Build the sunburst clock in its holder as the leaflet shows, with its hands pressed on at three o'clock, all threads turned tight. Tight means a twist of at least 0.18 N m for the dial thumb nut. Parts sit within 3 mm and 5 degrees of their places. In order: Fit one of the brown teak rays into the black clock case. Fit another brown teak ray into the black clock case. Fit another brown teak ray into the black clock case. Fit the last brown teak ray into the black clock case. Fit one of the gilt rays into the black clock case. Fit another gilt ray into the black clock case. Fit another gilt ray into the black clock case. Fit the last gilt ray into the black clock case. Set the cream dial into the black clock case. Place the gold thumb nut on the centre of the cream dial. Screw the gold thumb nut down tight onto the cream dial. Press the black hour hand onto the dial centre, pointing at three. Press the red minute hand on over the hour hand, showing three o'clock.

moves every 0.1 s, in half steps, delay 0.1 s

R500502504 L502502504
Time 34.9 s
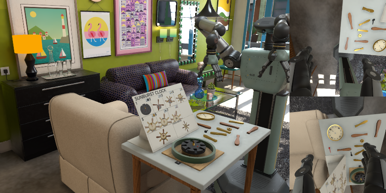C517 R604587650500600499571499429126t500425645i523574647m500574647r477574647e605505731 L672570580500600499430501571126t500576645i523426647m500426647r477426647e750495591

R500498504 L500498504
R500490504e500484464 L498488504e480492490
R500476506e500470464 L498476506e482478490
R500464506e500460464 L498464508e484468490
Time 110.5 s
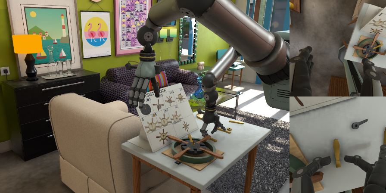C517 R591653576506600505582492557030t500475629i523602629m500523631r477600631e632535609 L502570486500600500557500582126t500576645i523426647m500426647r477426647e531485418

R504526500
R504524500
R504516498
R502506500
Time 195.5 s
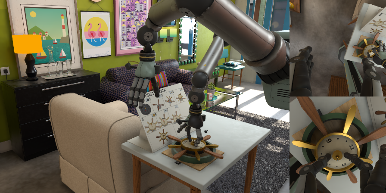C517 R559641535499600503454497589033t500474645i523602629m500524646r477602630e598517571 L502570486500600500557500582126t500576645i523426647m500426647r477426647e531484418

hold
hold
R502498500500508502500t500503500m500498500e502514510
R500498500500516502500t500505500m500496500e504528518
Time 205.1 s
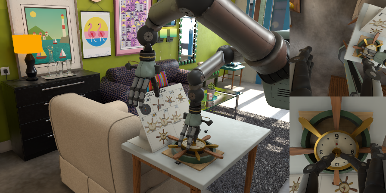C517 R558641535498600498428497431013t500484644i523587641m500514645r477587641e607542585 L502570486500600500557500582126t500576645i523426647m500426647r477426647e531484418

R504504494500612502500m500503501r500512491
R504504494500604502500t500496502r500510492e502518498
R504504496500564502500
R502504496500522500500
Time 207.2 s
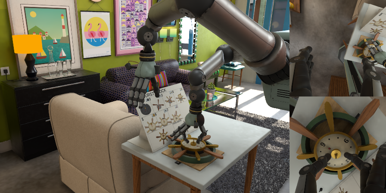C517 R559641535497600500400497502034t500473645i523602630m500524647r477602630e606541585 L502570486500600500557500582126t500576645i523426647m500426647r477426647e531485418

R504502500498418500500
R502502500498410500500e494474494
R502500500500408500500
R502500500500408500500
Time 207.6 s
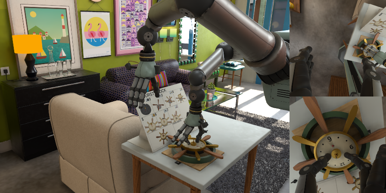C517 R559641535498600498415497448034t500473645i523602630m500524647r477602630e605537584 L502570486500600500557500582126t500576645i523426647m500426647r477426647e531484418

R504502500500408500500e492474488
R504500500498410500500
R502498500498414500500
R502498502500446502500
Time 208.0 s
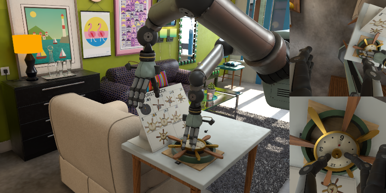C517 R559642535500600497468497405034t500473645i523602630m500524647r477602630e603531582 L502571486500600500557500582126t500576645i523426647m500426647r477426647e531485418

hold
R502500500500498500500
R502498500
hold
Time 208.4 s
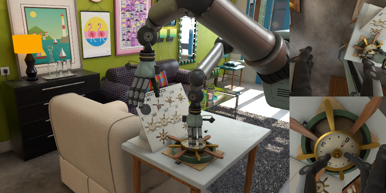C517 R559642535500600497492497400034t500473645i523602630m500524647r477602630e603529581 L502570486500600500557500582126t500576645i523426647m500426647r477426647e531484418

hold
R506498500t500501500m500498500
R510498498t500505500m500495500
hold
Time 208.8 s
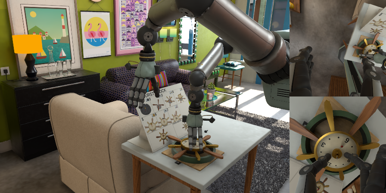C517 R559641535500600497492497400033t500473645i523602630m500524647r477602630e603529581 L502570486500600500557500582126t500576645i523426647m500426647r477426647e531484418

Rt500505500m500495500
Rt500505500m500495500
Rt500499500m500495500
Rt500499500m500495500
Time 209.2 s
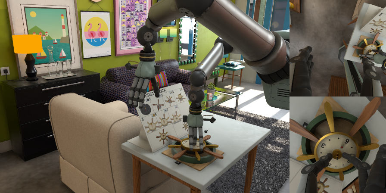C517 R560641535500600497492497400023t500478645i523602630m500518647r477602630e603529581 L502570486500600500557500582126t500576645i523426647m500426647r477426647e531484418

Rt500505499m500493498
R504502500t500508498i500499501m500493497r500498502
R504504500i500498502m500493497r500496503
R502506500
R502508500500504500500i500498502e494500494
R504506498500518500500r500498502e498508498
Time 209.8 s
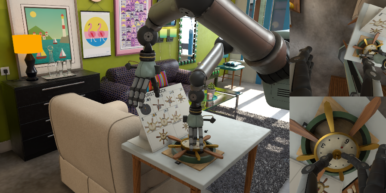C517 R560642535500600497492497400020t500478645i523601631m500516646r477600632e603529581 L502570486500600500557500582126t500576645i523426647m500426647r477426647e531484418

R504506498500534500500t500507498m500491497r500498502
R502506498500550500500
R504504498500556500500t500508498i500499501m500490497
R504506500498538500500
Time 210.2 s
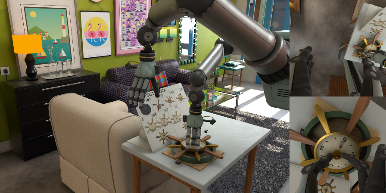C517 R560642535499600497474497403020t500478645i523600632m500516646r477597634e603531582 L502570486500600500557500582126t500576645i523426647m500426647r477426647e531485418

hold
Rt500509498i500498501m500489497r500498501
R504506498
hold
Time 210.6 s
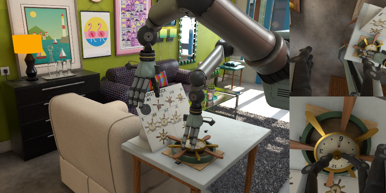C517 R560642535499600497454497411020t500478645i523598633m500516646r477596635e604533583 L502570486500600500557500582126t500576645i523426647m500426647r477426647e531485418

Ri500497502r500499501
R504506498500506500500
R504506498500528500500e500506498
R504506498500548500500
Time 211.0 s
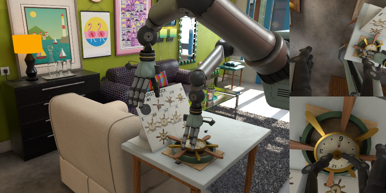C517 R560642535499600497452497412020t500479645i523595635m500516646r477594636e604533583 L502570486500600500557500582126t500576645i523426647m500426647r477426647e531485418

R504506498500550500500
R504506498500540500500t500507498m500493498
R504506498500522500500i500501500r500501499
hold
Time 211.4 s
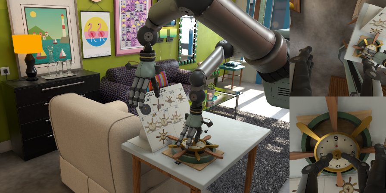C517 R560642535498600498427497431021t500478645i523594636m500517646r477594636e605535584 L503570486500600500557500582126t500576645i523426647m500426647r477426647e530484418

hold
Ri500502498m500491498r500501499
R500506502500506500500
R500504502500528500500
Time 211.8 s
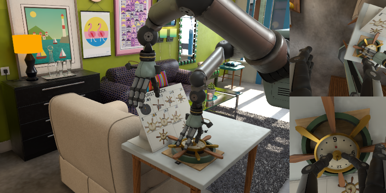C517 R560642534498600498425497434021t500478645i523596635m500517646r477594636e605536584 L503570486500600500557500582126t500576645i523426647m500426647r477426647e530484418

R500504500500548502500
R500506502500548502500t500509497m500491497
R502504504500536500500
R502504500500522500500t500510497m500489496r500499501
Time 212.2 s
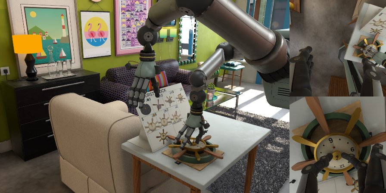C517 R560642534497600499410497456021t500478645i523593637m500517647r477595635e606538584 L502570486500600500557500582126t500576645i523426647m500426647r477426647e530484419

Rt500510497i500504497m500487495r500498501
Rt500511497m500486495r500498502
Rt500512496m500485494r500498502
R502504500498504500500i500501499m500483494r500498501
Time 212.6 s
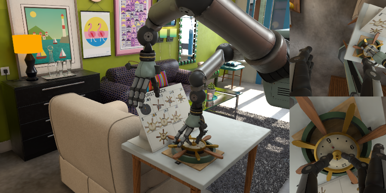C517 R560642535497600499407497464020t500479645i523595636m500516646r477593636e606539584 L502570486500600500557500582126t500576645i523426647m500426647r477426647e530484418

R502504500498528500500t500513496m500482493
R502504498500554502500t500514495m500481492e502518498
R504504498500554502500t500515495m500480492r500499501
R502504498500542500500
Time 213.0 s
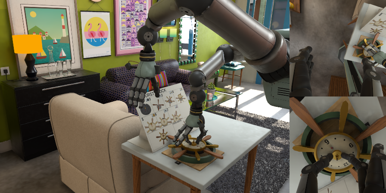C517 R560642535497600499401497484020t500479645i523594637m500516646r477591638e606541585 L502570486500600500557500582126t500576645i523426647m500426647r477426647e530484418

R502504498500526500500t500516494i500502499m500479491r500498502
hold
Rt500511497m500485495
Rt500506499i500502499m500492498r500501499
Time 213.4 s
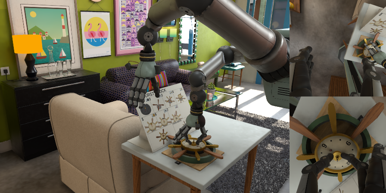C517 R560642534497600500400497503018t500480644i523594636m500515646r477590639e606543585 L502570486500600500557500582126t500576645i523426647m500426647r477426647e530484418

R502506504500504500500t500505499m500494498r500503498
R502506504500528500500i500502498r500504497
R502506504500554500500i500503498r500504497
R504506504502554500500e500514496
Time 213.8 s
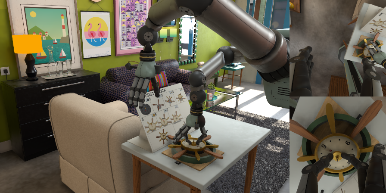C517 R559642534497600500401497512019t500480644i523595636m500516646r477592638e607544585 L503570486500600500557500582126t500576645i523426647m500426647r477426647e530484419

R504504506502542500500
R504504502500524500500m500490497r500502499
hold
hold
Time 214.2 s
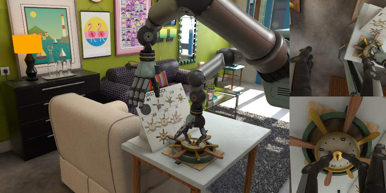C517 R560642535498600501409498541021t500479645i523596635m500518646r477595636e607545584 L502570486500600500557500582126t500576645i523426647m500426647r477426647e530484419

R502502498t500505499i500501499m500492498r500499500
R502498498t500502500m500497500r500499500
Rt500499500i500501500m500501500
Ri500501499
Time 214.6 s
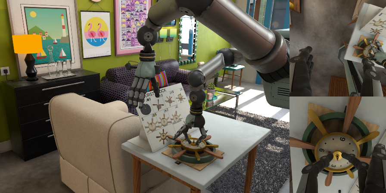C517 R560642535498600501409498542021t500479645i523595635m500518647r477594636e607545584 L502570486500600500557500582126t500576645i523426647m500426647r477426647e530484418

Rt500499500m500501500r500501500
Rt500498500m500501500
Rt500496500m500503500
Rt500495500m500505500
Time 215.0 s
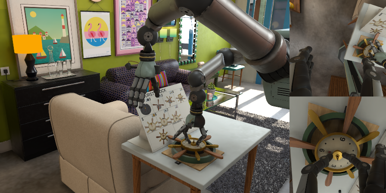C517 R560642535498600501409497542023t500478645i523596635m500519647r477596635e607545584 L502570486500600500557500582126t500576645i523426647m500426647r477426647e530484418

hold
Rt500499500i500503498r500503497
Ri500505496r500505496
Ri500505496r500506495
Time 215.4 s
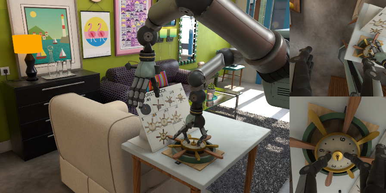C517 R560642535498600501409497542032t500474645i523597634m500524647r477596635e607545584 L502570486500600500557500582126t500576645i523426647m500426647r477426647e530484418

Ri500503497
R502498500500492502500i500502498r500502498
R502498500500482502500r500501499
R504498502500470500500i500504497r500501499
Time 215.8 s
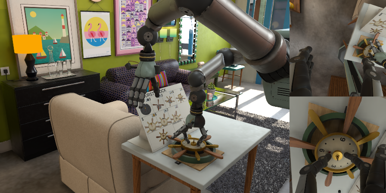C517 R560642534497600501408497540032t500474645i523600631m500524647r477602630e607545585 L502570486500600500557500582126t500576645i523426647m500426647r477426647e530484418

R504498502500454500500r500503497
R504498500500426500500i500503497r500503497e494478498
R502498498500398500500i500501499
R502498500500386500500
